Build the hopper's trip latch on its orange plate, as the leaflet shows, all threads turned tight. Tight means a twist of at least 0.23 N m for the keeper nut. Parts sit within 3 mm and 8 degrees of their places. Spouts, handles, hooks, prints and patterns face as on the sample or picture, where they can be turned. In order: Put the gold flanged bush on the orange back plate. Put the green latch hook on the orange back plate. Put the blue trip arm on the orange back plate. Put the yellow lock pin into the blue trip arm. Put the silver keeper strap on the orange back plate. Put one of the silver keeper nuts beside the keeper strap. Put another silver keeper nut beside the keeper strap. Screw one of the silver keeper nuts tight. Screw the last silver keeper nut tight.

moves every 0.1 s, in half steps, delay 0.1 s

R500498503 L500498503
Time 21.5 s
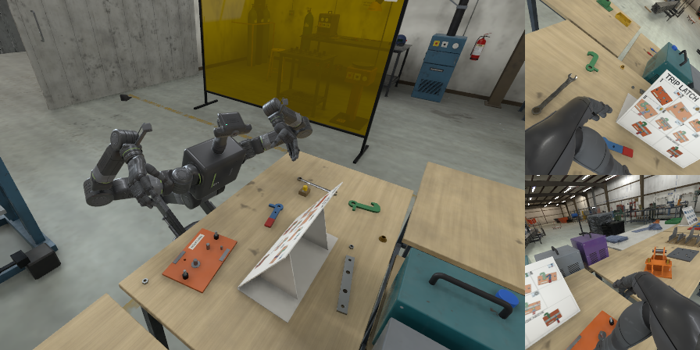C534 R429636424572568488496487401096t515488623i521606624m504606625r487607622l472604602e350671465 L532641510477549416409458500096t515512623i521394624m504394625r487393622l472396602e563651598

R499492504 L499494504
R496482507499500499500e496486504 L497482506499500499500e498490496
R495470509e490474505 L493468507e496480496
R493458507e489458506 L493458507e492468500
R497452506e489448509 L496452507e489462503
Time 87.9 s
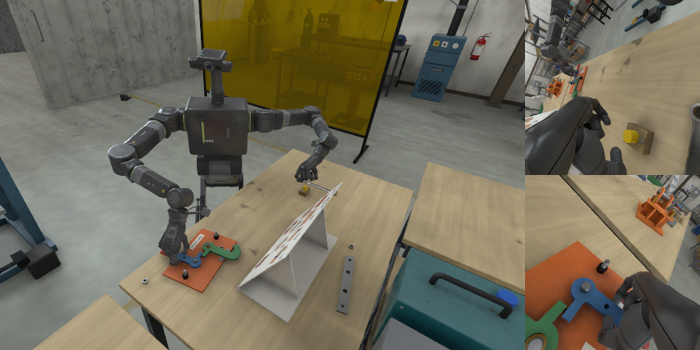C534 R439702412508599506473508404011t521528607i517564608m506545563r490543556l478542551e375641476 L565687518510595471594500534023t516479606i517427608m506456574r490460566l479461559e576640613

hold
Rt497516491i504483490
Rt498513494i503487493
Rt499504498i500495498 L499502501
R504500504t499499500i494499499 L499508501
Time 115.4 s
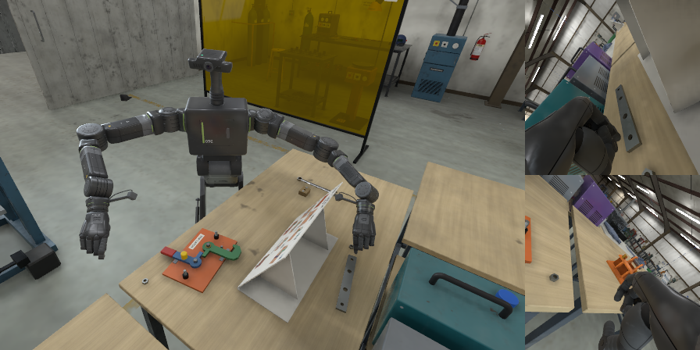C534 R385680394497593462540467415020t516522607i517572608m506544574r490540566l479539560e337632500 L598693420504594465538531587000t521456581i518453624m506457574r490460566l478461560e582647529

L485520492
L490526496
L497528500
L499522501
L500510503
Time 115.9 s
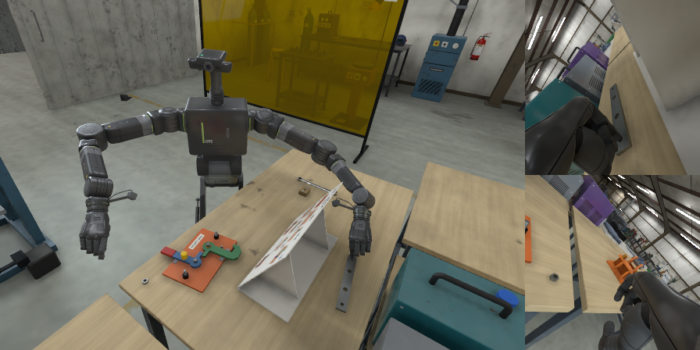C534 R385681394497593463540467415020t516522607i517572608m506544574r490540566l479539560e337632500 L596700419504593465539531587000t521456581i518453624m506457574r490460566l478461560e580651527

L502504504500498500500
L507504507i499499500e501494501
L516504512501496499500
L525502517501492499500
L529502521500492500500i500499500
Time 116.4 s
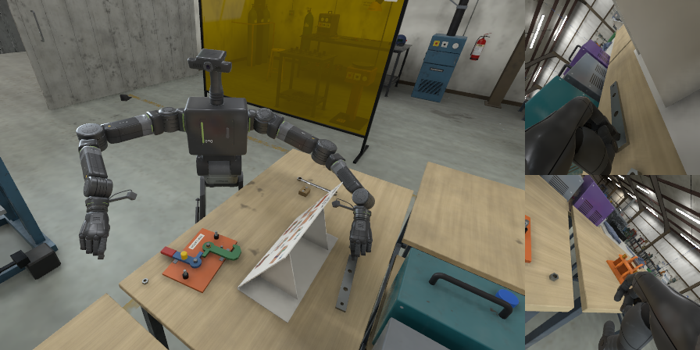C534 R384681394497593463540467414020t516522607i517572608m506544574r490540566l479539560e337632500 L599700420505593465536531588000t521456581i517451625m506457574r490460566l478461560e581650529

L534502525500492500500
L534502525501492499500
L529502521501492499500
L521504516501494499500
L513504512
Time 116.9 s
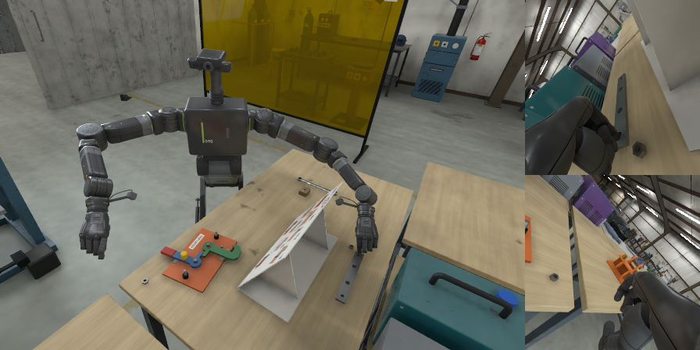C534 R384680394497593462540467415020t516522607i517572608m506544574r490540566l479539560e337632500 L606700425508593465530531590000t521456581i517452625m506457574r490460566l478461560e583649533

L506504508501498501500i499499500
hold
hold
L502504504501500499500
hold
hold
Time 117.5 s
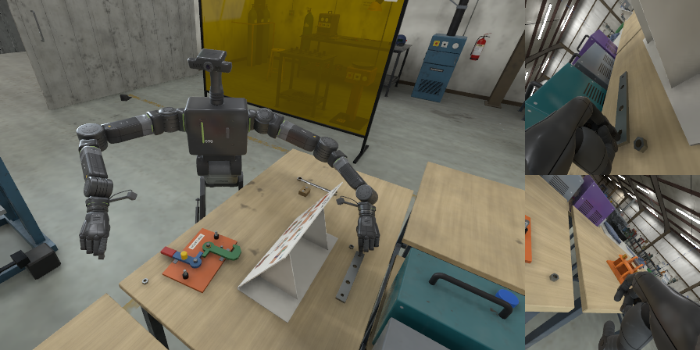C534 R384681394497593463540467415020t516522607i517572608m506544574r490540566l479539560e337632500 L606700425508593465529531590000t521456581i517452624m506457574r490460566l478461560e583649534

L502506504
L503508505
L506508514i499498501
L511508521
L519508530
L525508538i500503499
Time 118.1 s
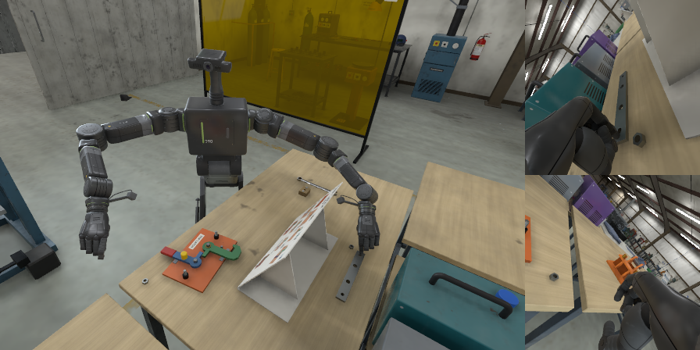C534 R384681394497593463540467414020t516522607i517572608m506544574r490540566l479539560e337632500 L608700428508593465529532590000t521456581i516447626m506457574r490460566l478461560e584649536

L528508541
L526508542
L525508541i501507497
L523508537i501508497
L519508527i501509497
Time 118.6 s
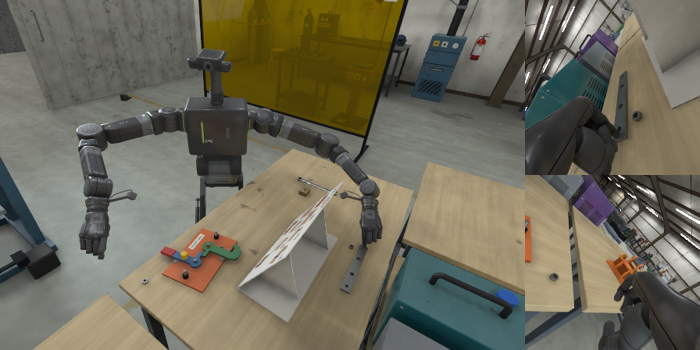C534 R384681394497593462540467415020t516522607i517572608m506544574r490540566l479539560e337632500 L614700437508593464529532590000t521456581i517449625m506457574r490460566l478461560e587648543

L511510518i501507497
L505510512
L503510508
hold
Li500502499
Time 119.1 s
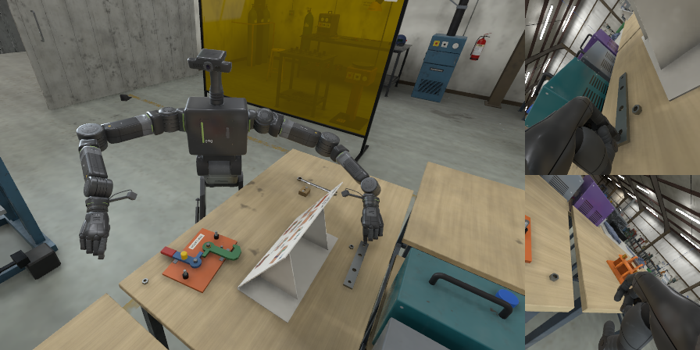C534 R384681394497593462540467415020t516522607i517572608m506544574r490540566l479539560e337632500 L615700439508593465529532590000t521456581i517453624m506457574r490460566l478461560e587648544

hold
Li500501499
Li500500499
L502510507
L505510510i500499500
L511510518
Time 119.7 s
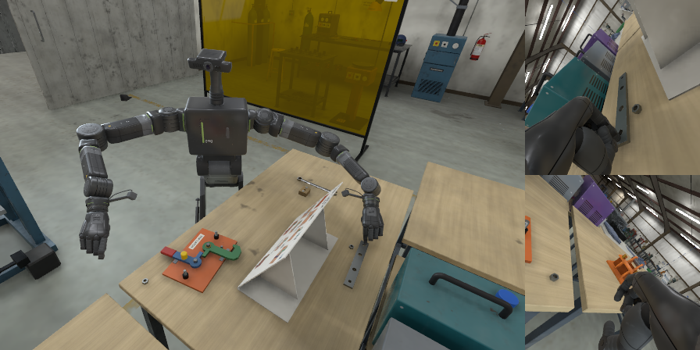C534 R384681394497593462540467415020t516522607i517572608m506544574r490540566l479539560e337632500 L615700439508593465529532590000t521456581i517453624m506457574r490460566l478461560e587648545

L519510530i499498500
L523510540i499498500
L526510542i499498500
L529510545
L529510545
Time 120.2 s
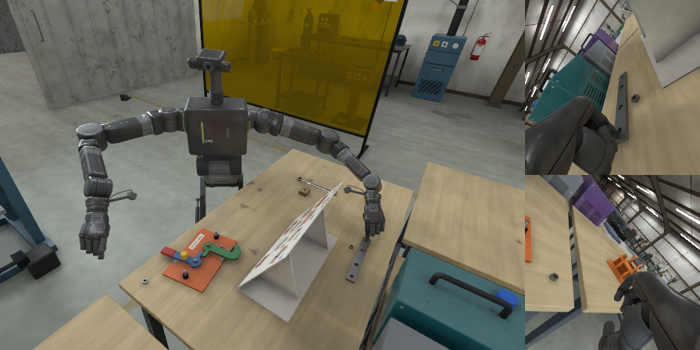C534 R384681394497593462540467415020t516522607i517572608m506544574r490540566l479539560e337632500 L620700447508593464529532590000t521456581i516447626m506457574r490460566l478461560e589647551

L528508547i500502499
L528508547
L528508547
L527510545i500503498
L528510544
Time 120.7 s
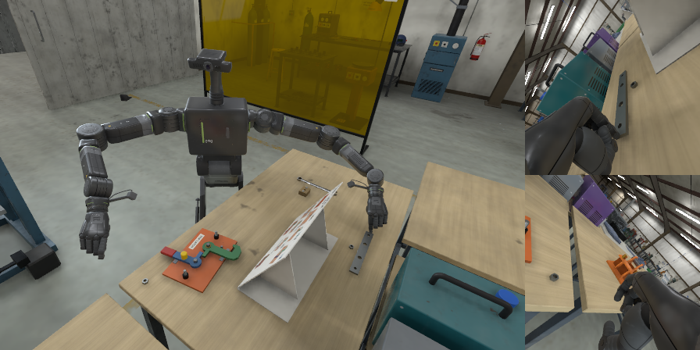C534 R384680394497593462540467415020t516522607i517572608m506544574r490540566l479539560e337632500 L627700458508593464529532590000t521456581i517450625m506457574r490460566l478461560e590644557

L526508542i500502499
L523496540i500499500
L521496540i500499500
L522496541i500499500
L523498540i500499500
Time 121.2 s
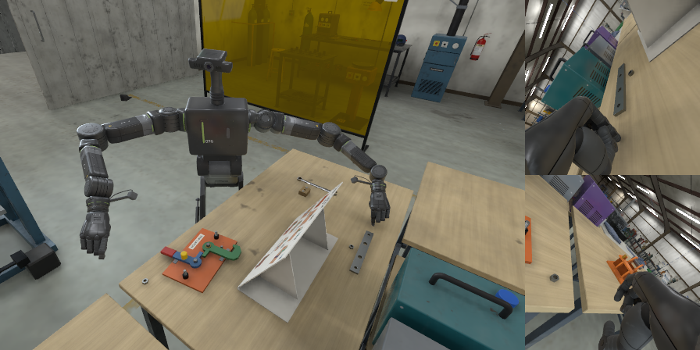C534 R385680394497593462540467415020t516522607i517572608m506544574r490540566l479539560e337632500 L634701469508594465529531591000t521457581i518455624m506457574r490460566l478461560e591642562

L523498540i500499500
L522496538i500499500
L520496537i499497501
L522498536
L517498529i499496501
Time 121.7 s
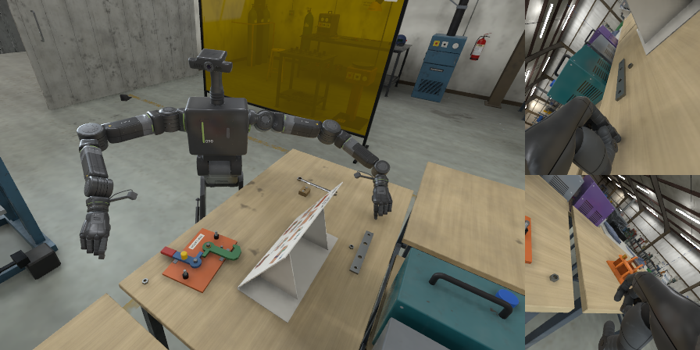C534 R385680394497593462540467415020t516522607i517572608m506544574r490540566l479539560e337632500 L640701479508594465529531590000t521457581i518454624m506457574r490460566l478461560e591641564

L510496519i500498501
L502496510
hold
L497490500
L497482500
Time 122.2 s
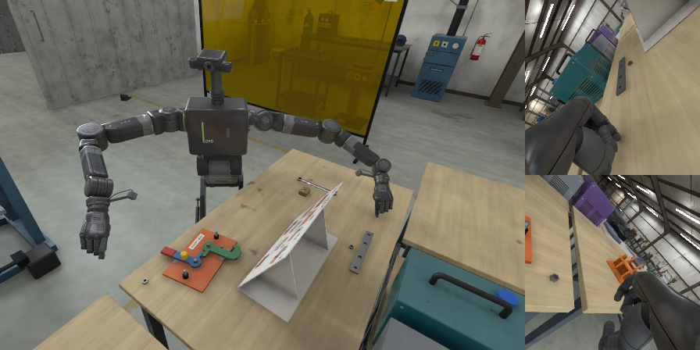C534 R385680394497593462540467415020t516522607i517572608m506544574r490540566l479539560e337632500 L642701482508594466529531591000t521456581i518452625m506457574r490460566l478461560e591640565

L497474500
L497468500504496501500
L499464499510492504500
L497462497519486506500
L498468496523482507500
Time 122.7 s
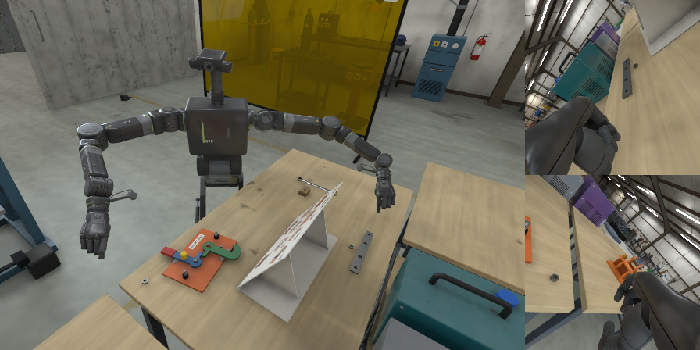C534 R385680394497593462540467415020t516522607i517572608m506544574r490540566l479539560e337632500 L642693482507596473523524594000t521456581i518452625m506457574r490460566l478461560e591636567

L498472496524482506500
L498478496519486503500
L499486499511490502500
L499494501
L499496501503498500500
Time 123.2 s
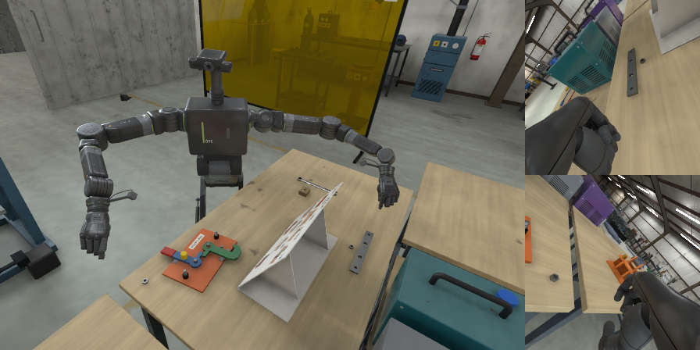C534 R385680394497593462540467415020t516522607i517572608m506544574r490540566l479539560e337632500 L642689481506599488511511599000t521456581i518452625m506457574r490460566l478461560e592635565

hold
hold
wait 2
Lt500499502i499497501
Lt499502517i497483504
Lt497519538i497462504
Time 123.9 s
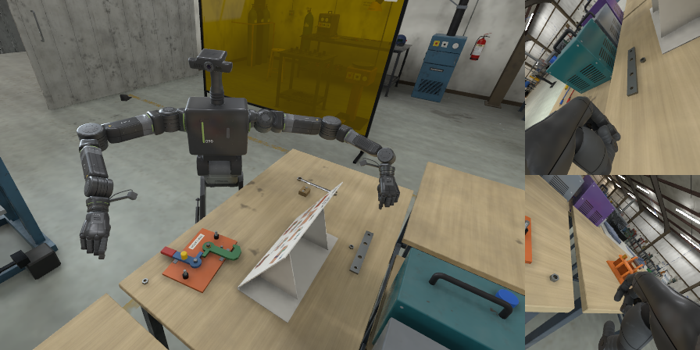C534 R385680394497593462540467415020t516522607i517572608m506544574r490540566l479539560e337632500 L642689481506599489511510599000t521456585i517448626m506457574r490460566l478461560e592635565

Lt495542541i498453500l501500500
Lt495552525i499458495
Lt498538507i501476495l501500500
Lt500519498
Lt500508498
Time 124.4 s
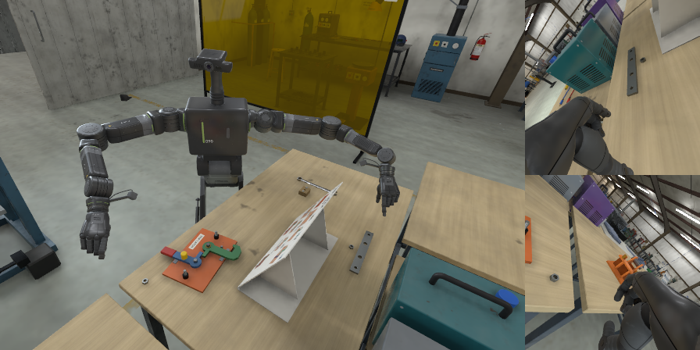C534 R385680394497593462540467415020t516522607i517572608m506544574r490540566l479539560e337632500 L642689481506599489511510599066t516508624i515398625m506457574r490460566l478461560e592635565

hold
Lt500495501i500502501
L496498499499498501500t500487502i500508501
L493498493499494501500t500485500i500512500
L486496485499484504500t500487496i500511497
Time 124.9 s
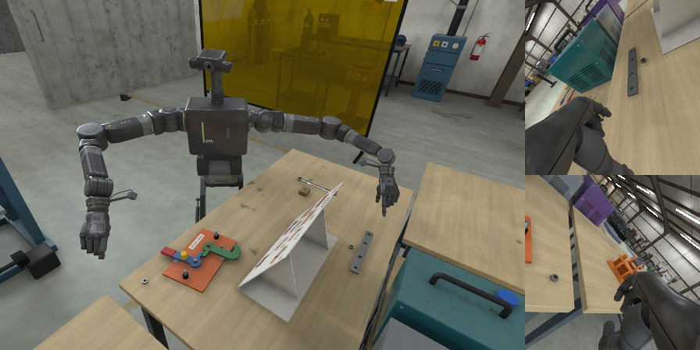C534 R385680394497593462540467415020t516522607i517572608m506544574r490540566l479539560e337632500 L642689481505599488509511599054t516500625i515406626m506457574r490460566l478461560e592635565

L482496476497474506500t500490490i500510491
L479496470496468507500t500488483i500511483
L477496469496464510500t500491486i500511485
L477496469496464510500t500495492i500503493
L476496467496464510500i500500499
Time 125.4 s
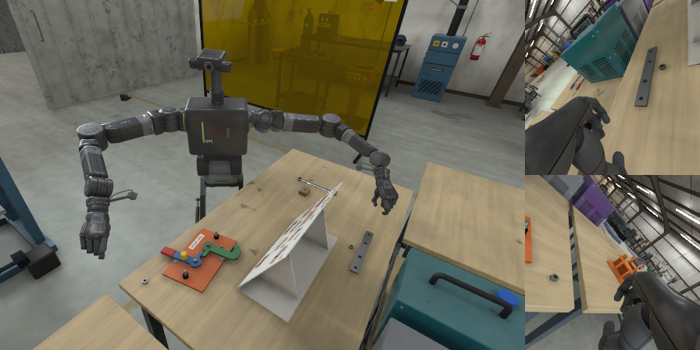C534 R385680394497593462540467415020t516522607i517572608m506544574r490540566l479539560e337632500 L636689473501599487479513597030t516484607i516423608m506457574r490460566l478461560e592633567

L476496467498464509500t500498500i500501499m500500499r500500499
L477498466499464510500t500499499i500501498m500499500r501500500
L477496466498464511500t500499500i500501500m501500500r501500500
L476496467498464511500t500499499i500501500m500500501r500500501
L476498467499464510500r499500500e499512477
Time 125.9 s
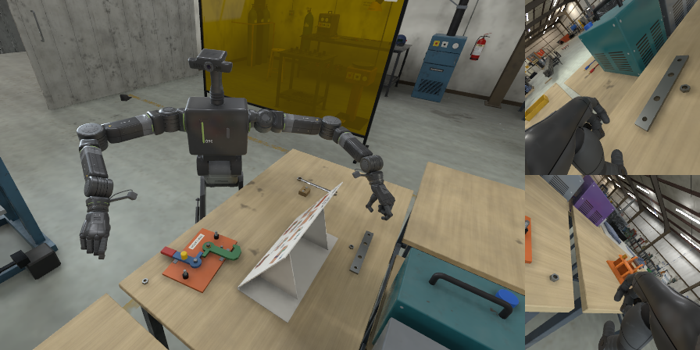C534 R385680394497593462540467415020t516522607i517572608m506544574r490540566l479539560e337632500 L630689463496599485447511584028t516483607i516423608m507456574r491460566l479461560e591636564

L477502469501464511500
L478504467501464511500
L477512469501464511500
L477512469499466510500
L479514470500468508500
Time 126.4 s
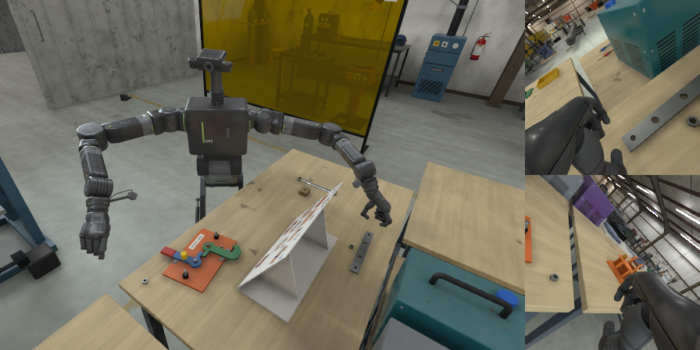C534 R385680394497593463540467415020t516522607i517572608m506544574r490540566l479539560e337632500 L624692454491598483422504563027t516482606i516424608m506456575r490460566l478461560e590642555

L485514481502476507500
L491512489500486506500
L497508497
hold
L497500503
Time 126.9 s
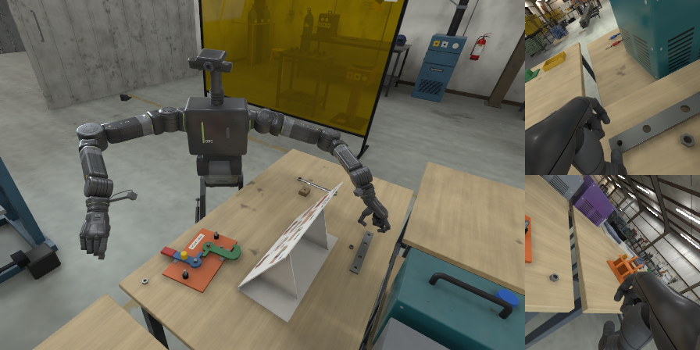C534 R385680394497593462540467415020t516522607i517572608m506544574r490540566l479539560e337632500 L622695451489598482415500552027t516482606i516424608m506456575r490460566l478461560e589645550

hold
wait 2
L499500501
L499506501
L499520501
L499530501
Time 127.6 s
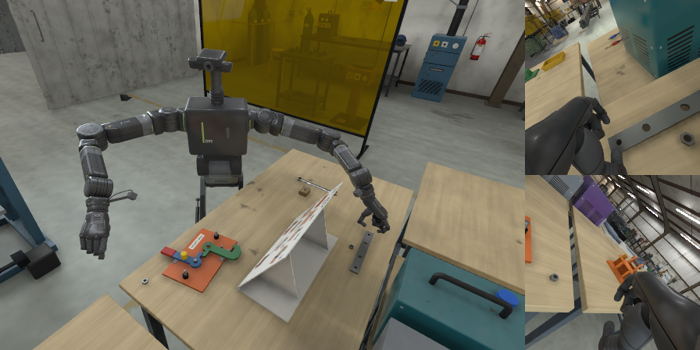C534 R385680394497593463540467415020t516522607i517572608m506544574r490540566l479539560e337632500 L622697451489598482415500553027t516482606i516424608m506456575r490460566l478461560e589646550

L499536501
L500534503t500498500i500503500
L500524503t501496500i501505500
L499510501t501496500i501505500
L499502501t501497500i501505500
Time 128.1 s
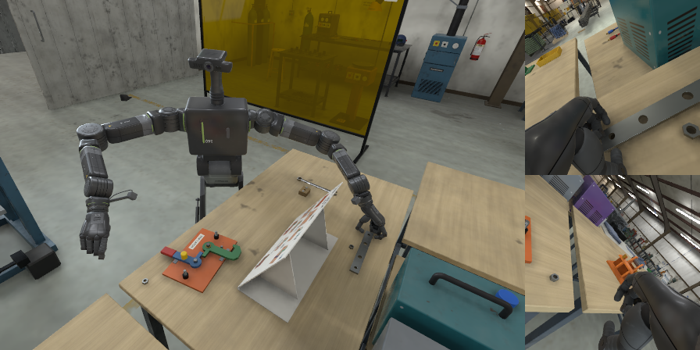C534 R385681394497593463540467415020t516522607i517572608m506544574r490540566l479539560e337632500 L622705451489598482415500553023t516480606i517427608m506456575r490460566l478461560e588648549

Lt500498500i500505500
Li500505500
Lt499503500i500503500
Lt500497499i501504498m500500499r500500499l500500499
Lt501491498i502509496m500500497r500500497l501500497
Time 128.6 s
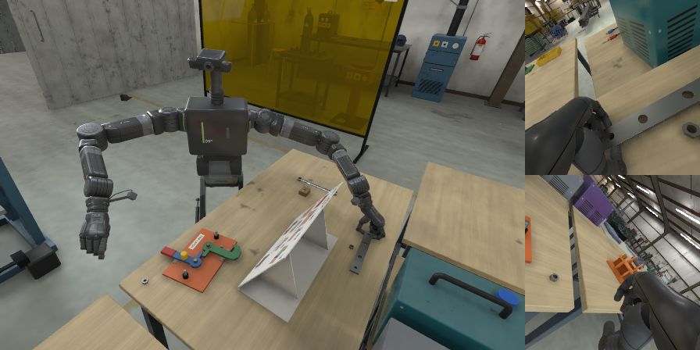C534 R385681394497593463540467415020t516522607i517572608m506544574r490540566l479539560e337632500 L622705451489598482415500553019t517479606i517433608m506457575r490460566l478461560e588648549

Lt501486496i502512494
Lm500500497r500500497l501499497
Lt501488496i502512495m500500497r500500497l501499497
L499498501t500492498i501509497m500500497
Lt501491497i502511496m500500497r500500497l500500498
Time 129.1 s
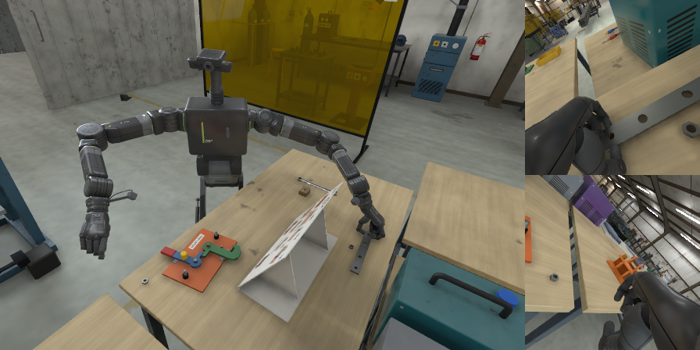C534 R384680394497593462540467415020t516522607i517572608m506544574r490540566l479539560e337632500 L622705451489598482415500553016t517476606i517433608m506456570r490460562l479460555e588648549

L502496507t501492497i502510496m500500497r500499497l500500498
L508496515t501491496i502511495m500500497l500500498
L522496533t500492497i501510496m500500497r500499497l500499498
L534494549t499491496i501511495m500500497
L541494559t499490496i502512495r500499498l500499499
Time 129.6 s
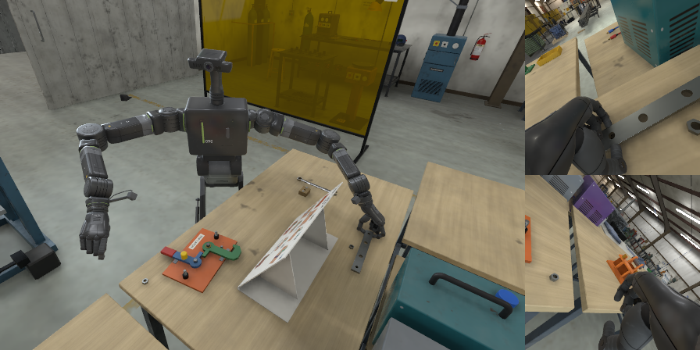C534 R384681394497593463540467414020t516522607i517572608m506544574r490540566l479539560e337632500 L625705455489598482415500553016t518475607i517433608m506456565r490459558l478459552e590645554

L543496560t500488495i503514493m500499498l500499499
L543496563t500487495i503515493r500499499
L542496561t500488495i502514493r500498499
L540496557t500487494i502515492
L536496553t500488495i502514494
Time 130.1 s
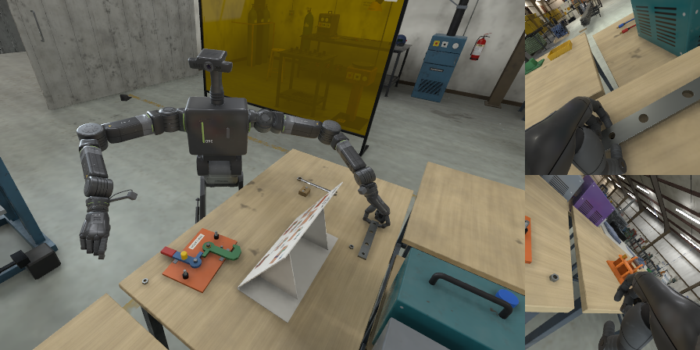C534 R385680394497593462540467415020t516522607i517572608m506544574r490540566l479539560e337632500 L636705471489598482415500553016t518475607i517433608m506455563r490457556l478458551e591638564

L525496538t500487494i503515493
L513496522
L503496508t499491496i502511495
Lt499495498i501507497m500499499
Lt499495497
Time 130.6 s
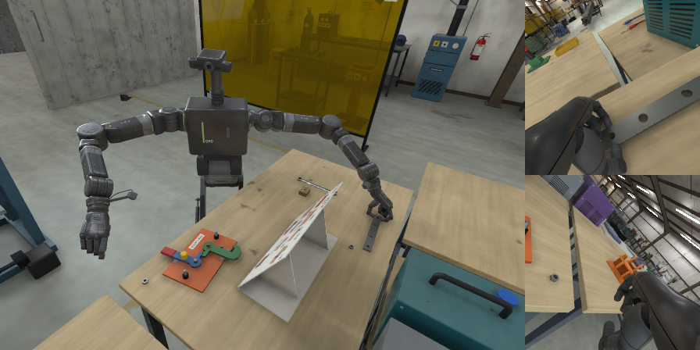C534 R385680394497593462540467415020t516522607i517572608m506544574r490540566l479539560e337632500 L641705478489598482415500553016t518475607i517433608m506455563r490457556l478458551e592635567

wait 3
L497494500
hold
L497494500
Lt499493497i501509496m500501501
Lt499492496i501511495
Lt499490496i502512494
Lt500495498i501506497
Lt501500500i501500500m500499499
Lt500501500i500499500
Lt500502500i500498500
Lt499503500i499498500
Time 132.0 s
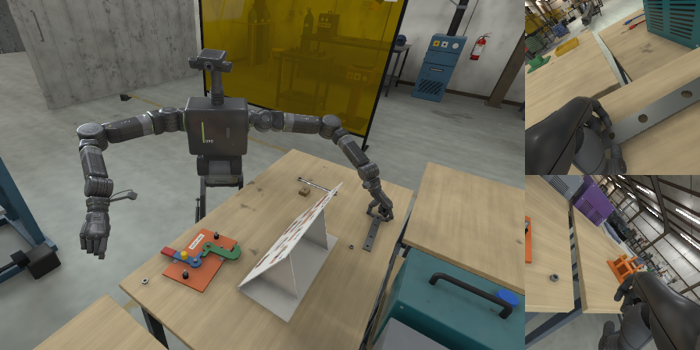C534 R385680394497593462540467415020t516522607i517572608m506544574r490540566l479539560e337632500 L641705478489598482415500553019t517476607i517431609m506454562r490457556l478458551e592635567

Lt499504500i499497500
Lt499506500i499493499m500501505r500502504l501502502
Lt500504499m500502507l501503503
Lm500500507r500502507l500502505
Li500499500m500500506l500501503
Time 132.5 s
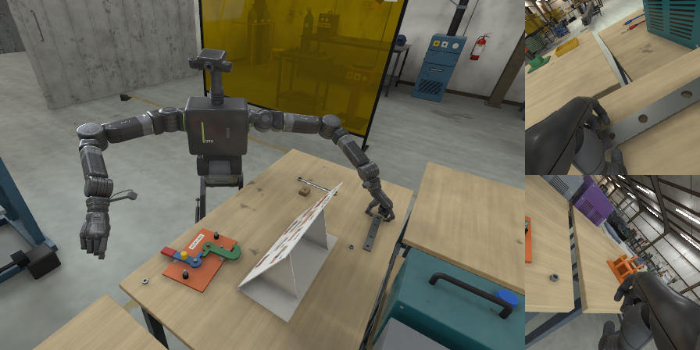C534 R385680394497593462540467415020t516522607i517572608m506544574r490540566l479539560e337632500 L641705478489598482415500553027t517482606i516424608m506456568r490459560l479461554e592635567

L497496500m500500505l500500502
L497492500m500501504r500500502l501500502
L496482496r500500502
L489470488
L477468469m500500501r500500502l500500502
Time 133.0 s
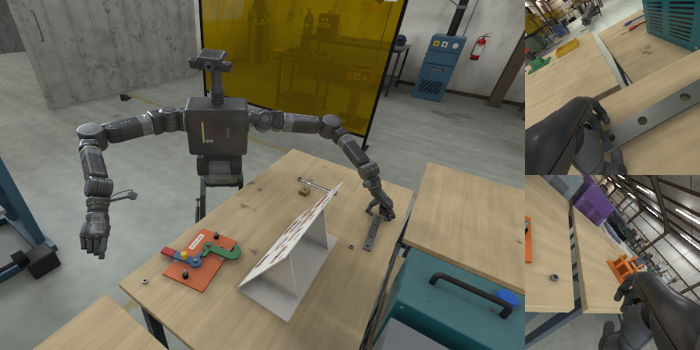C534 R385680394497593462540467415020t516522607i517572608m506544574r490540566l479539560e337632500 L640702476489598482415500553027t517482606i516424608m506456574r490459565l479461557e592635567

L464472444500498500500
L455482427
L453490423501498499500l500500501
L460496437e493526448
L475496462500498500500e494512468
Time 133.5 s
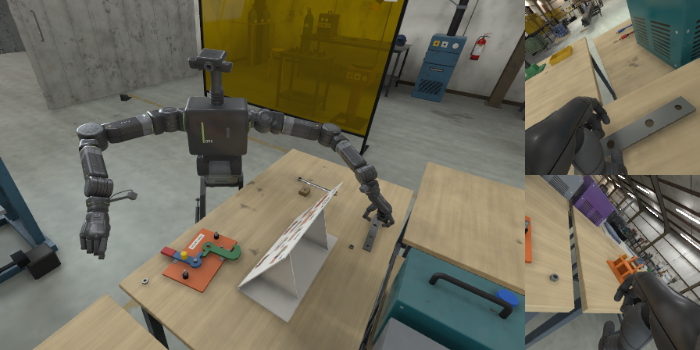C534 R385681394497593463540467414020t516522607i517572608m506544574r490540566l479539560e337632500 L630698459489598483414500552027t517482606i516424608m506456574r490459566l479461559e590643555

L488496484
L493498496
hold
hold
hold
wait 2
